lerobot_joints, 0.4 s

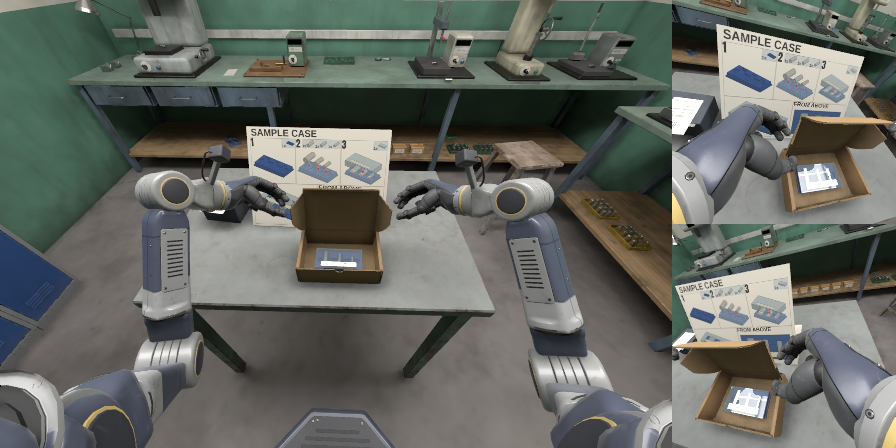R joints 45 46 -45 100 59 -78 48, 548 -137 191, 3 74 -67, 99 -13 -10, 33, tips 14 23 124, 24 71 125, 6 70 125, -10 40 66, -21 40 59. L joints 29 38 -20 101 49 -90 40, 545 149 192, 3 -74 -67, -98 -14 10, 33, tips 15 -22 124, 24 -70 125, 6 -70 125, -10 -40 66, -21 -39 60. Torso joints 552. Base. Camera 113 3 593, 69 2 -73, 3 -100 0
{"right_j1.pos": 45.5, "right_j2.pos": 45.7, "right_j3.pos": -45.2, "right_j4.pos": 100.3, "right_j5.pos": 58.7, "right_j6.pos": -77.5, "right_j7.pos": 48.3, "right_grip.pos": 34, "right_thumb_x.pos": 14.4, "right_thumb_y.pos": 22.7, "right_thumb_z.pos": 124.1, "right_index_x.pos": 23.9, "right_index_y.pos": 70.8, "right_index_z.pos": 125.5, "right_middle_x.pos": 6.0, "right_middle_y.pos": 70.4, "right_middle_z.pos": 124.9, "right_ring_x.pos": -10.1, "right_ring_y.pos": 39.9, "right_ring_z.pos": 66.0, "right_little_x.pos": -21.2, "right_little_y.pos": 39.6, "right_little_z.pos": 59.1, "left_j1.pos": 29.3, "left_j2.pos": 38.0, "left_j3.pos": -19.7, "left_j4.pos": 100.6, "left_j5.pos": 48.6, "left_j6.pos": -89.8, "left_j7.pos": 39.5, "left_grip.pos": 34, "left_thumb_x.pos": 15.1, "left_thumb_y.pos": -22.5, "left_thumb_z.pos": 124.3, "left_index_x.pos": 24.0, "left_index_y.pos": -70.4, "left_index_z.pos": 125.2, "left_middle_x.pos": 6.3, "left_middle_y.pos": -70.4, "left_middle_z.pos": 125.2, "left_ring_x.pos": -9.7, "left_ring_y.pos": -40.0, "left_ring_z.pos": 65.9, "left_little_x.pos": -21.3, "left_little_y.pos": -38.9, "left_little_z.pos": 59.7, "t1.pos": 551.9, "forward.pos": 0.0, "left.pos": 0.0, "turn_left.pos": 0.0}

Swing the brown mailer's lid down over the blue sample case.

{"right_j1.pos": 41.7, "right_j2.pos": 53.3, "right_j3.pos": -41.4, "right_j4.pos": 80.5, "right_j5.pos": 77.0, "right_j6.pos": -80.7, "right_j7.pos": 24.3, "right_grip.pos": 28, "right_thumb_x.pos": 15.4, "right_thumb_y.pos": 29.7, "right_thumb_z.pos": 123.1, "right_index_x.pos": 22.9, "right_index_y.pos": 66.7, "right_index_z.pos": 124.5, "right_middle_x.pos": 6.0, "right_middle_y.pos": 67.4, "right_middle_z.pos": 123.9, "right_ring_x.pos": -10.2, "right_ring_y.pos": 40.1, "right_ring_z.pos": 65.5, "right_little_x.pos": -20.9, "right_little_y.pos": 39.6, "right_little_z.pos": 59.1, "left_j1.pos": 30.2, "left_j2.pos": 47.3, "left_j3.pos": -19.0, "left_j4.pos": 81.0, "left_j5.pos": 63.6, "left_j6.pos": -92.5, "left_j7.pos": 20.6, "left_grip.pos": 27, "left_thumb_x.pos": 15.1, "left_thumb_y.pos": -29.5, "left_thumb_z.pos": 123.3, "left_index_x.pos": 23.0, "left_index_y.pos": -67.4, "left_index_z.pos": 125.2, "left_middle_x.pos": 6.3, "left_middle_y.pos": -67.4, "left_middle_z.pos": 124.2, "left_ring_x.pos": -9.8, "left_ring_y.pos": -40.0, "left_ring_z.pos": 65.8, "left_little_x.pos": -21.1, "left_little_y.pos": -38.8, "left_little_z.pos": 58.8, "t1.pos": 551.7, "forward.pos": 0.0, "left.pos": 0.2, "turn_left.pos": 0.0}
